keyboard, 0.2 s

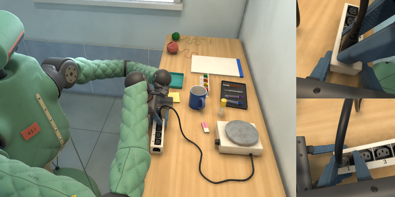R 48 712 718, 46 89 -4, -10 0 -100, 29. L 46 753 729, -8 61 -79, -99 0 10, 50. Base. Camera 780, 0 64 77, 100 0 0

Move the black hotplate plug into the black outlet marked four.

R> r10 x29 L> a1 r1 x10
